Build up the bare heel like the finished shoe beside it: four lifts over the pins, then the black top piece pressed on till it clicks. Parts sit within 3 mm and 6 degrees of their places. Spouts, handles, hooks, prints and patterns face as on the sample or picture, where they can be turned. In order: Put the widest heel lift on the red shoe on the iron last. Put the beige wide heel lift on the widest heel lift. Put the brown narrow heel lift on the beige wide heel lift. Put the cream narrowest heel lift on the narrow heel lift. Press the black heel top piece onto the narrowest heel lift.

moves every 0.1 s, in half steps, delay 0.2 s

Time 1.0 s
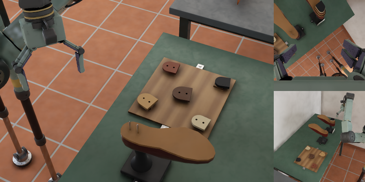C548 R450679419508594466409493458120e454675513

hold
R508506506500498500500
R522516516500494500500
R542530532500486500500
R562544548502480500500
R572552555502478498500e466530558
R578556557502476498460e454522562
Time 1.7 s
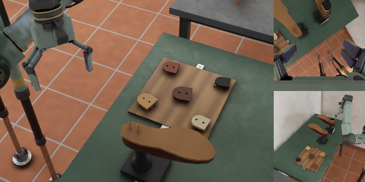C548 R455682422510594466412493454120e453678516

R576554559502476498500
R578556561502476498500
R580558561502476498500e464522540
R578556559504474498500e456504538
R578554559504474498500e466508530
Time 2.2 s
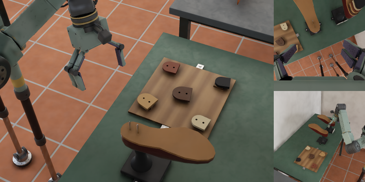C548 R477698439518594471424494435120e445688530

R578554559502476498500
R582558559502476498500
R580556559502474498500
R578556559502474498500
R580556561502474496500
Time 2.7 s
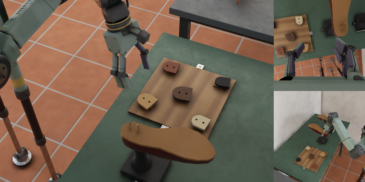C548 R497713455524594478440496420081e438692537

R580556559502476496500
R578558557502476498500
R574562555502476498500
R572566553502476498500
R564570546502480498500
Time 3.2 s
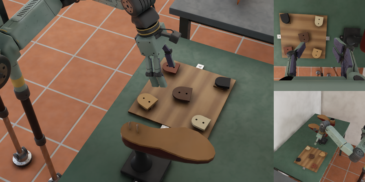C548 R518728471529594485460498408080e438699539

R554572538502484498500
R538562526502488498500
R520546514
R508528504
R502516500
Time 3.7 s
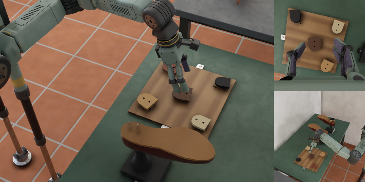C548 R532745481531594491474499403080e441707538

R502508500
hold
R500500500
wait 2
R498508504
R496520508500498500500
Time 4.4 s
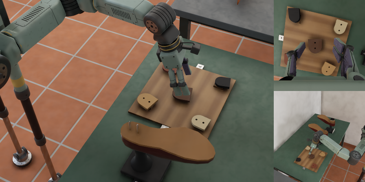C548 R532749481532594491474500403080e441709539

R494536516
R490548522
R490552520
R494546514
R496536506500498500500
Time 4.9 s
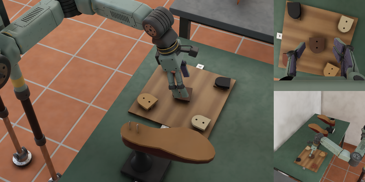C548 R531755484532594491475500403080e438712541

R498530502500498500468
R500520500
R502510500
hold
hold
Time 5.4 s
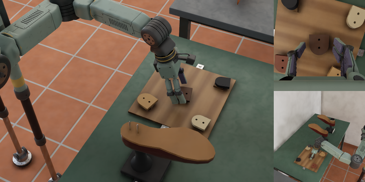C548 R530765486532594491476500403077e436717542

hold
R500496500
R500480500
R498458496
R488432486500502500500
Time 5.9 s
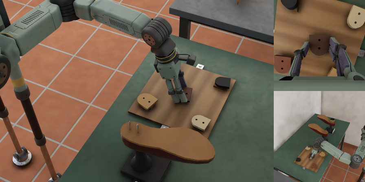C548 R530765486532594491476500403057e436717542

R476416472500504500500
R460414456500508500500
R450422442500510500500
R446428436500508500500e506466492
R444428436500508502500
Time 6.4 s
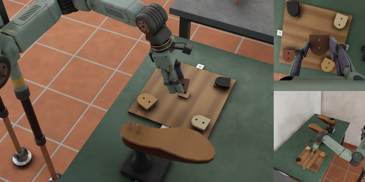C548 R525747481532594491473500404057e436708542

R442428434500510502500
R442426434500510502500
R444430436500508502500
R442430434500510502500
R437438428498510500500
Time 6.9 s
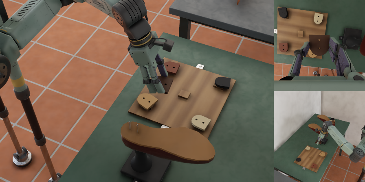C548 R511728464532594489465500406057e438698539

R435450426498508500500
R431466421500508502500
R429480419500508502500
R431494423500508502500
R439504432
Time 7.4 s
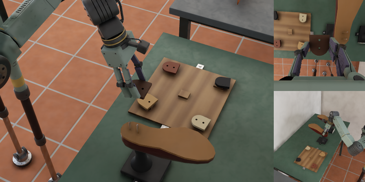C548 R496714447531594486459500409057e442686532

R456512448498504500500
R472514468
R486514486
R494510494
hold
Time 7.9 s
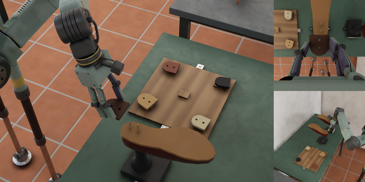C548 R480715430530594485454500411057e446680525

hold
R500500500
hold
R502500498
R514500494
R530502486
R546504478
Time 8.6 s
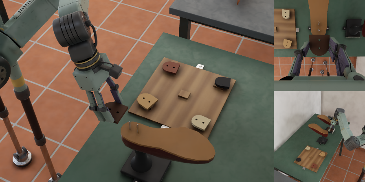C548 R480716429529594484454500411057e447681525

R552504476500498500500
R546506480
R534510486
R516514492
R506516496
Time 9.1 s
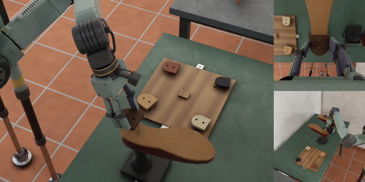C548 R491717424529595485455500411057e452680519

R502518498
R500522500
R500532500
R500540500
R500536500
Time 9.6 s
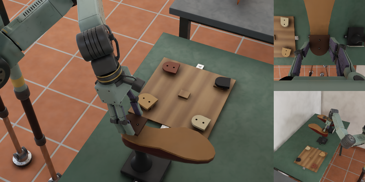C548 R492722423529594485455500411057e453682518

R500526500
R500512500
hold
hold
R500504500500500500510
R500504500500500500507
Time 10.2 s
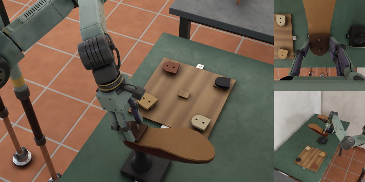C548 R492729423529594484455499411057e454685519

hold
hold
R500490500500500500506
R500472500
R500448504
